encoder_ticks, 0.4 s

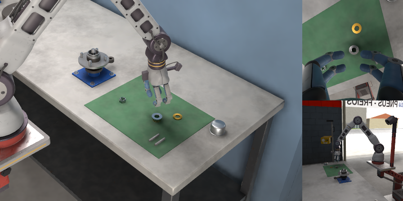R joints 24 33 111 0 31 89, 749 -221 89, 8 -3 -100, -40 -92 0, 34, tips 18 -25 131, 18 25 130, -18 25 131, -18 -25 131. Torso joints 460. Base. Camera -210 -1051 1049, 59 53 -61, 70 -72 5
2325,2423,3311,2051,2404,3062,34,18,-25,131,18,25,130,-18,25,131,-18,-25,131,460,0,0,2048

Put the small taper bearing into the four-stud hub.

2333,2495,3265,2051,2434,3067,34,18,-25,131,18,25,131,-18,25,131,-18,-26,130,460,0,0,2048
